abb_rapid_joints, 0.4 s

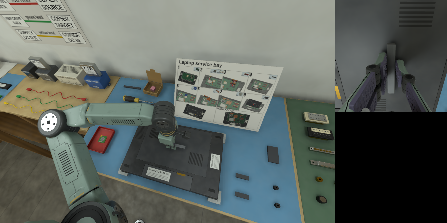R joints -52 107 75 129 68 90 11, 565 -99 921, 0 0 -100, 100 0 0, 15. Torso joints 617. Base. Camera 342 -226 1562, 50 25 -83, 28 -95 -12
MoveAbsJ [-52.2,107.1,74.9,128.7,67.6,90.3,10.9], vmax, fine, tool0;
g_MoveTo 14.9;
Set_torso [617.2];
Set_base [0.0,0.0,0.0];

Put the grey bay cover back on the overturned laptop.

MoveAbsJ [-52.2,108.2,72.5,127.2,65.2,92.0,11.7], vmax, fine, tool0;
g_MoveTo 35.6;
